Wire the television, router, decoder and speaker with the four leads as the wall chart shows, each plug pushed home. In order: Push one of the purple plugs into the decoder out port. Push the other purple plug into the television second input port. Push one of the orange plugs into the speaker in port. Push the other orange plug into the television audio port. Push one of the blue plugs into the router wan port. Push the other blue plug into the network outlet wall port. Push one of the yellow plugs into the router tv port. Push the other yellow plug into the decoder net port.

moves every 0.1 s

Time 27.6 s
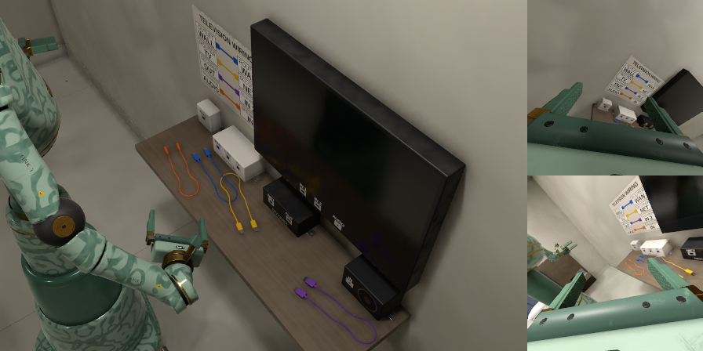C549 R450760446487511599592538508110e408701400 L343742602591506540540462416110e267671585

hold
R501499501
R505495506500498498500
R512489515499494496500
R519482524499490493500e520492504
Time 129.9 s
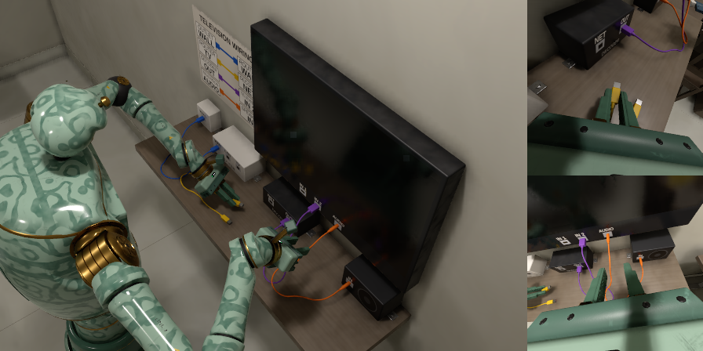C549 R526782439558564550566500424031e473753343 L480831515569565468458500409014e388769573

L495494515500480499500
L494495515500480500500
L493497516500480500500
L493498516500481500500
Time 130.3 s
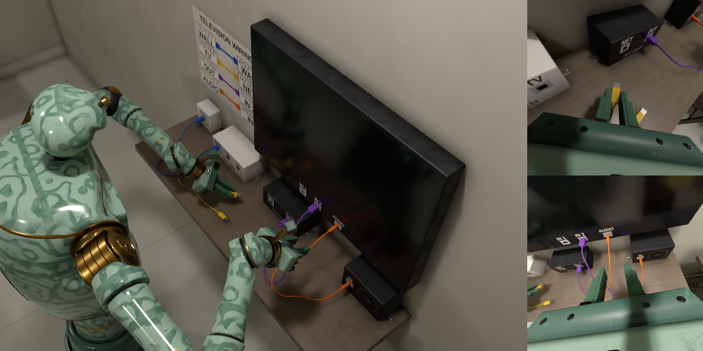C549 R526782439558564550566500424031e473753343 L478829522575565489486500401014e381777571

L493498516501481499500
L493499516501480500500
L493499516500480500500e498512493
L493499516500481500500
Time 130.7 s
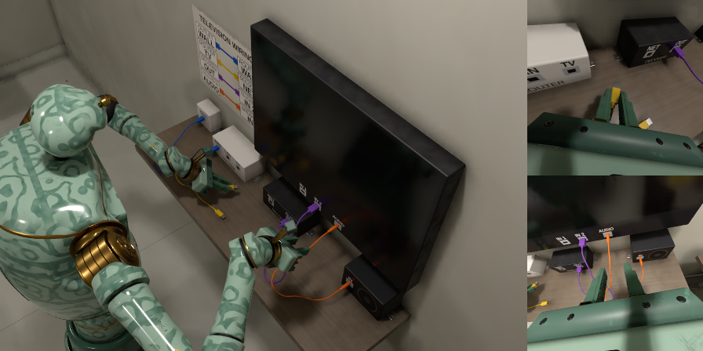C549 R526782439558564550565500424031e473753343 L475829529576564510514500401014e378782568

L493500516500481500500
L493500516500480500500
L493500517501480500500
L495500517501481500500
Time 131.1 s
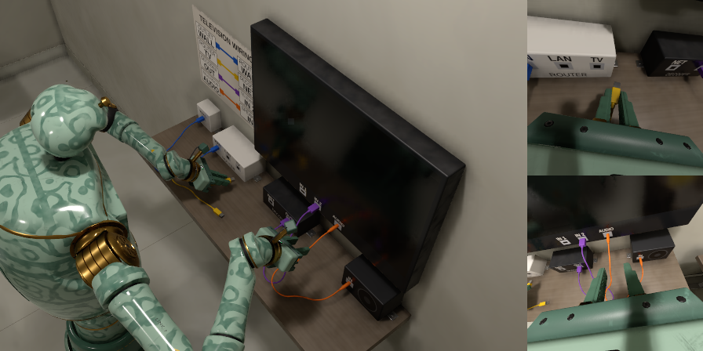C549 R526782439558564550565500424031e473753343 L472829535570565531540500409014e378788564

L497500516500482500500
L498500514500484500500
L500501511501489500500
L502501508501493500500
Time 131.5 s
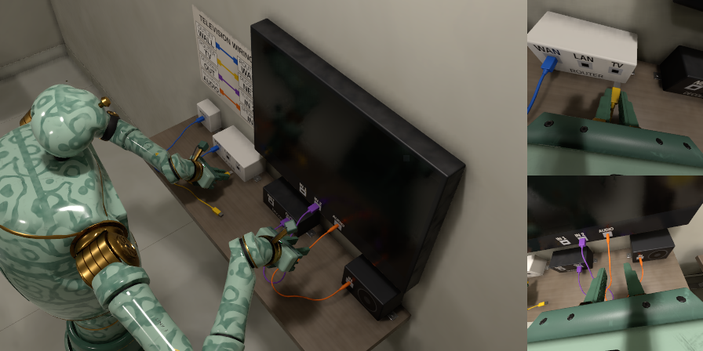C549 R526782439558564550565500424031e473753343 L471829541561564545559500419014e379792560

L503500504
L501500501
L500500500500500500500
hold
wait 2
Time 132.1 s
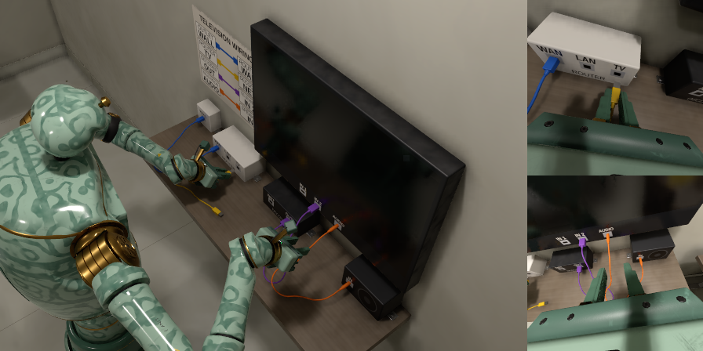C549 R526782439558564550565500424031e473753343 L472829542560564547562500421014e380793559

hold
L502500503
L505500506
L507500508
L507500507
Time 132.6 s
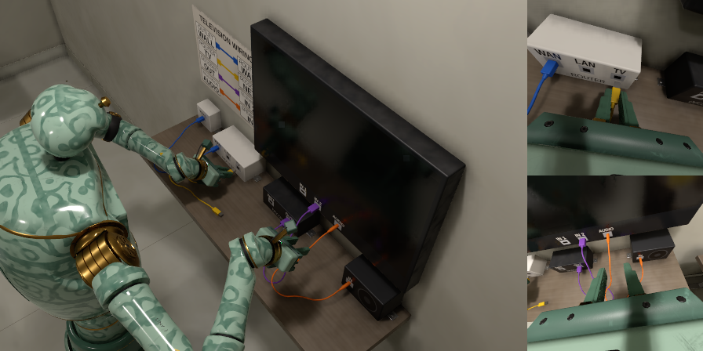C549 R526782439558564550565500424031e473753343 L474829544560564547562500421014e381792559

L505500505
L504500504
L505499504
L505499504
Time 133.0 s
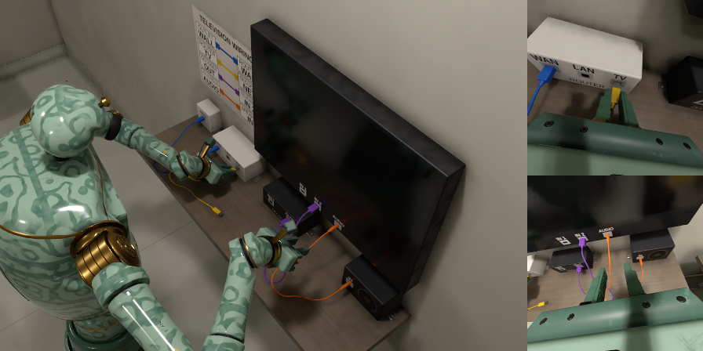C549 R526782439558564550565500424031e473753343 L476830546560564547562500421014e382791560

L504500503
hold
hold
hold
L502500503
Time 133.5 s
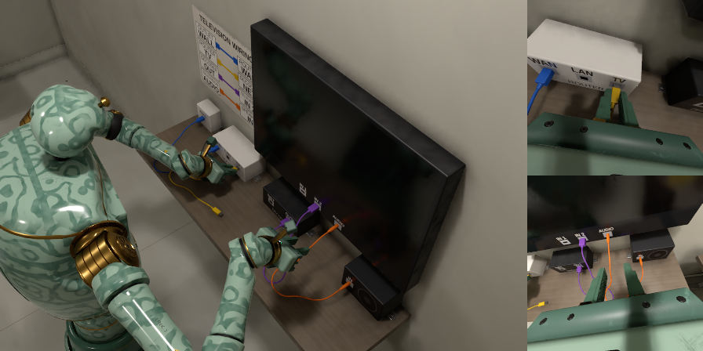C549 R526782439558564550565500424031e473753343 L477830547560565547562500421014e383791560

L504500504
L506500505
L507500506
L508500507
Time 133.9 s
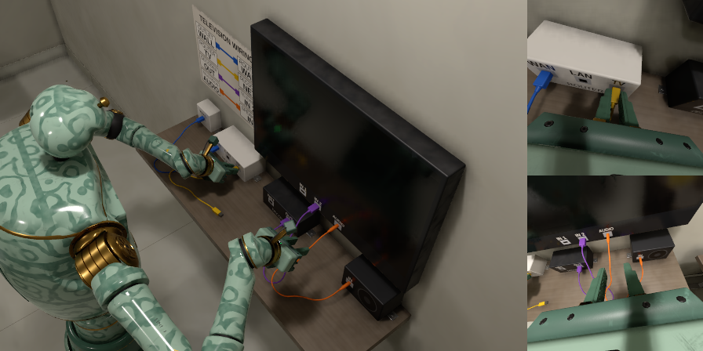C549 R526782439558564550565500424031e473753343 L478829548560565547562500421014e384790560

L508500507
hold
hold
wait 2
L504500504
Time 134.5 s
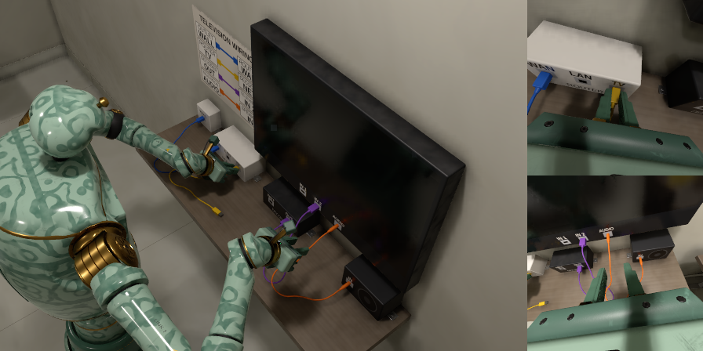C549 R526782439558564550565500424031e473753343 L478829548560565547561500421014e384790560

L502500503
L500500501
L499500500
hold
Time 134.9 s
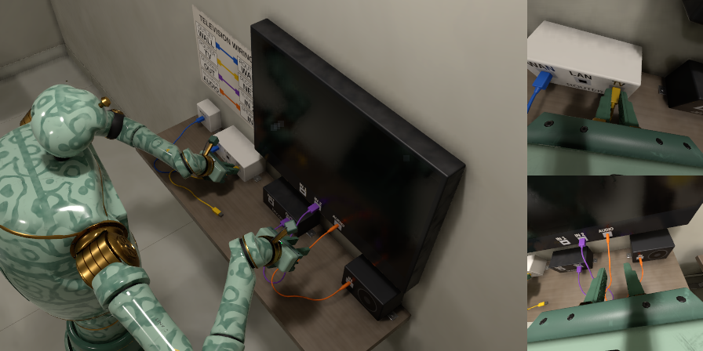C549 R526782439558564550565500424031e473753343 L478830548560565547561500421014e384790560

L499500500
hold
hold
L499500500500500500517
hold
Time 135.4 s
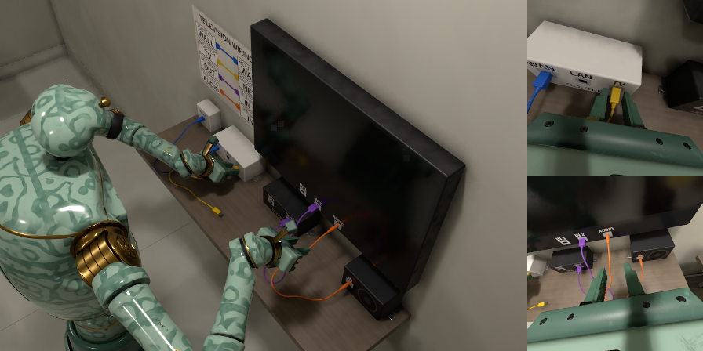C549 R526782439558564550565500424031e473753343 L478830548560564547561500421031e383790560

hold
hold
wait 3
L497490496
L493480491500501500503
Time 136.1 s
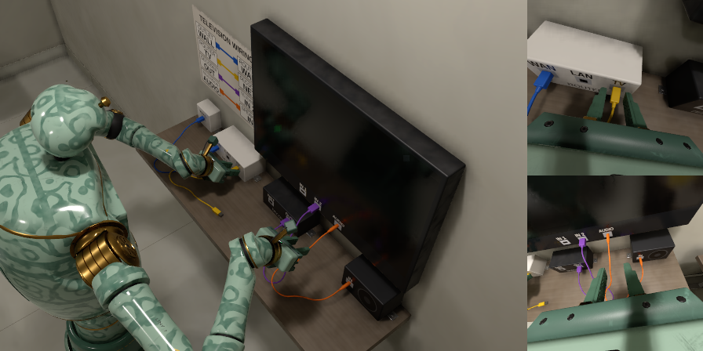C549 R526782439558564550565500424031e473753343 L478828547560564547561500421031e383790560

L489470484501504499500
L487465477502508497500
L486467469503513496500
L486473464503516495500
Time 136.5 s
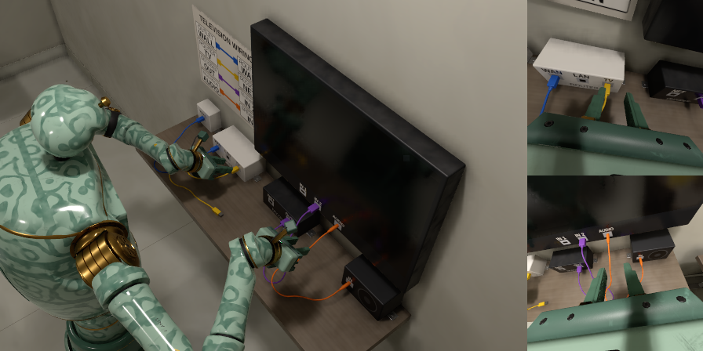C549 R526782439558564550566500424031e473753343 L473815538567561542552500415034e381789562

L488487464502518495500
L492500467502518495503
L495509473501519496500
L497513478501519497500
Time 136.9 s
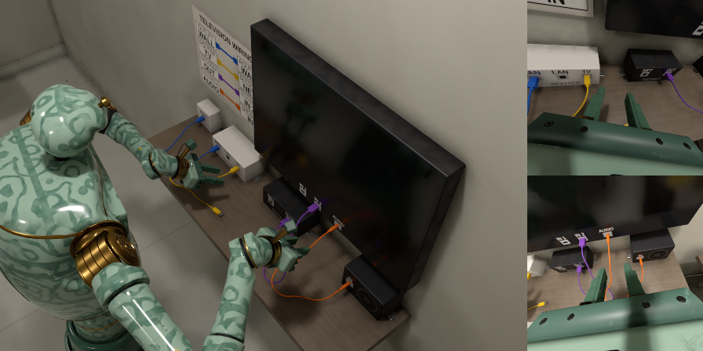C549 R526782439558564550565500424031e473753343 L469814525580555524529500404037e377787565

L497514484500519498500
L497514487500519499500
L498513489500519499500
L498512490500519500503
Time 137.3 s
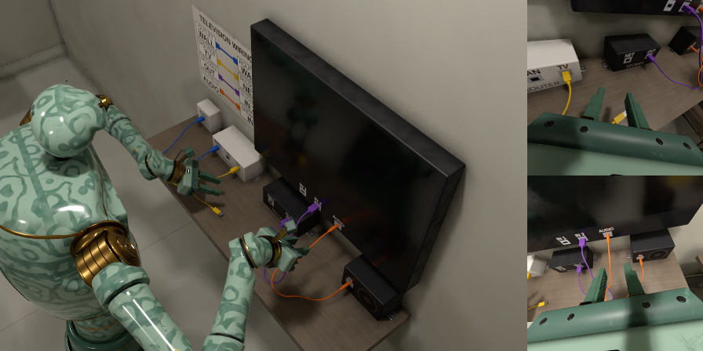C549 R526782439558564550565500424031e473753343 L468819519585553503503501400037e373782570

L498510492500519501500
L498509493500519502500
L497509494500519503500
L497508494500519504503
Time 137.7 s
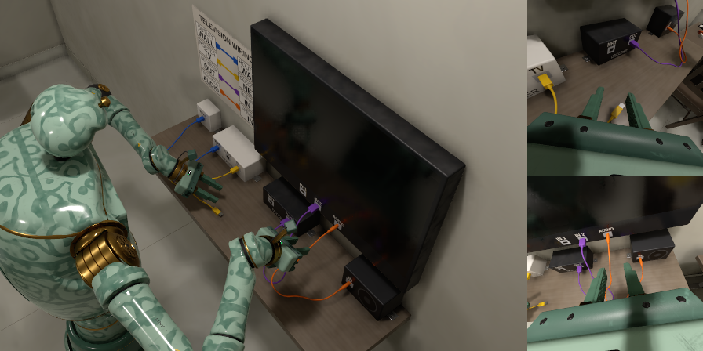C549 R526782439558564550565500424031e473753343 L468824515581555480476501403040e372775574

L497507495501519504500
L497506495501519504500
L497506495502519504500
L497505496502518504500
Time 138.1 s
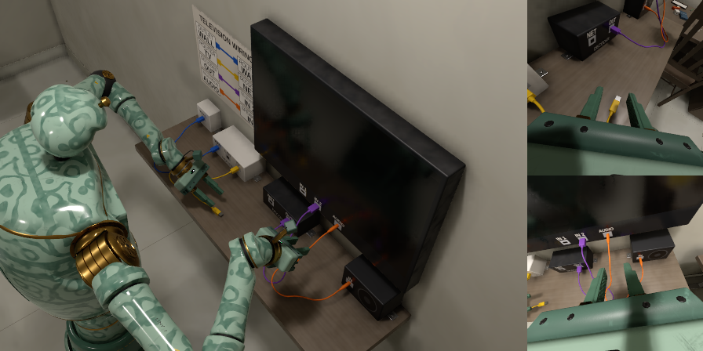C549 R526782439558564550565500424031e473753343 L466827513570560461451500413043e379764578

L497505497502516504500
L497504498502514503500
L497505498502511502500
L498505499501507502500
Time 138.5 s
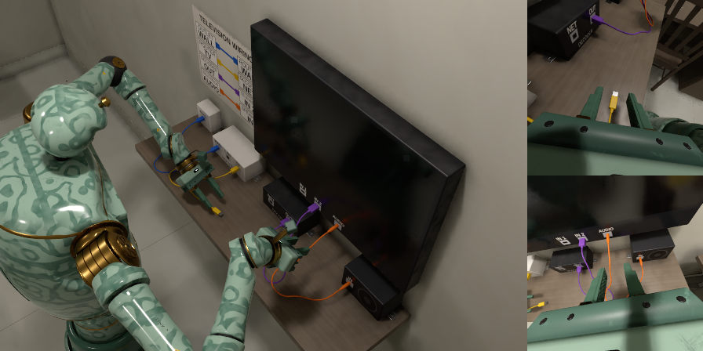C549 R526782439558564550565500424031e473753343 L466829512559563449434501425043e389752578

L499504499
hold
L499500499
hold
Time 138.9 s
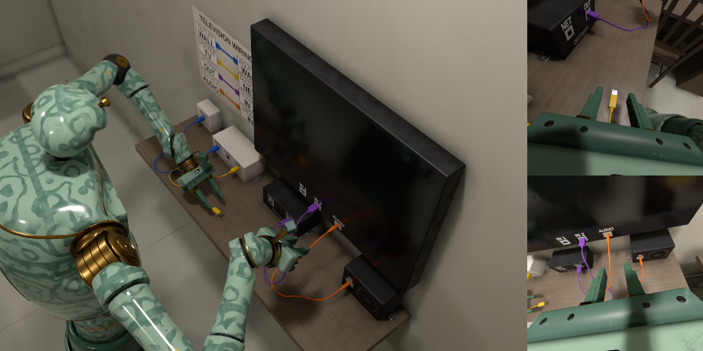C549 R526782439558564550565500424031e473753343 L465830512556564448432500426043e391750578

hold
hold
L499506500501501500494
L499513499501501500488
L499518498
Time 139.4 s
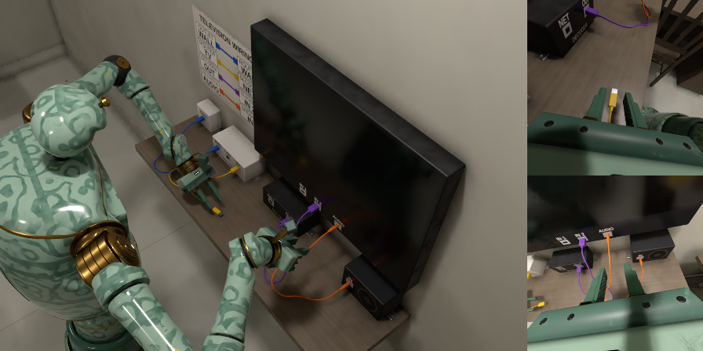C549 R526782439558564550565500424031e473753343 L465832512556565448432500427031e391752577

L500519498500500500497
L499516499
L499511499
hold
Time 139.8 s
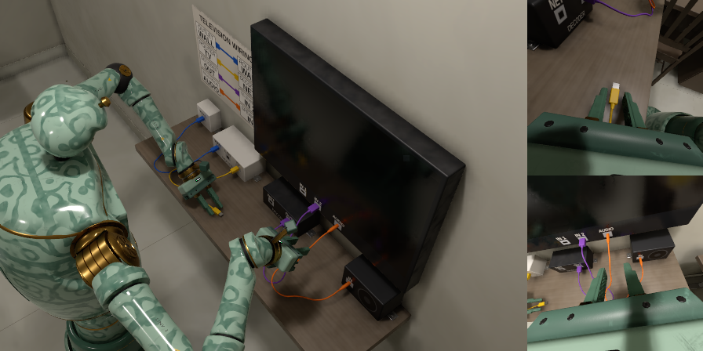C549 R526782439558564550565500424031e473753343 L465839511556565448432500427028e392758576

L500501500
hold
hold
L500501500500500500472
hold
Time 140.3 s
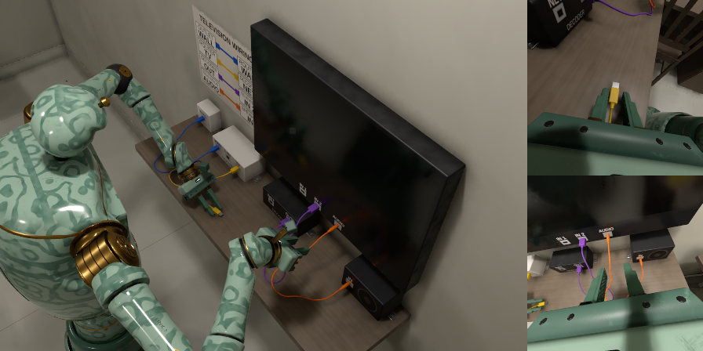C549 R526782439558564550565500424031e473753343 L465839511556564448432500427014e391758576

hold
hold
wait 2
L502493500500498500500
L504487500500496500500
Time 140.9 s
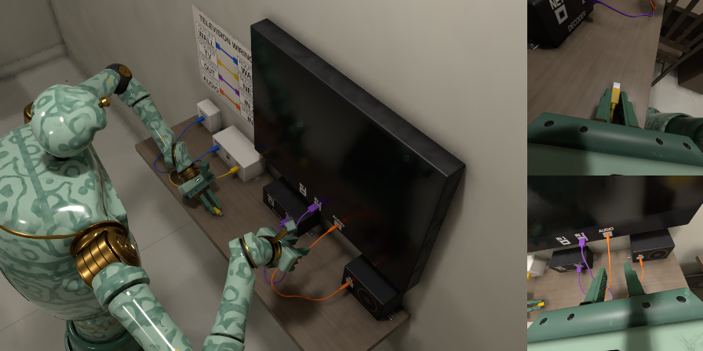C549 R526782439558564550565500424031e473753343 L466837511557564449433500426014e391758576

L507483498500491500500
L510485497500486500500
L513487497500482499500
L515489498500481499500
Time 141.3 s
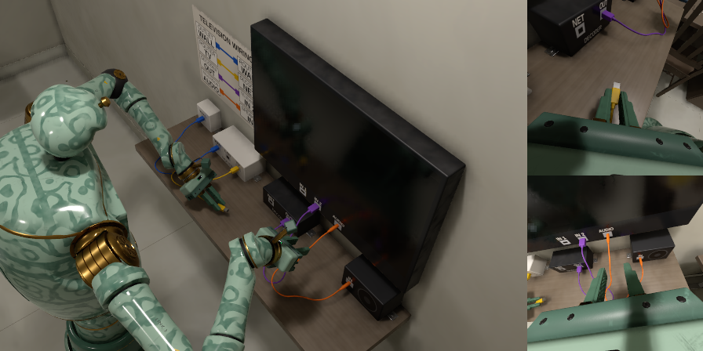C549 R526782439558564550565500424031e473753343 L470832510566565461449500414014e387763576

L516491498500480499500
L517493496500480500500
L518495496500481500500
L518496496500481499500
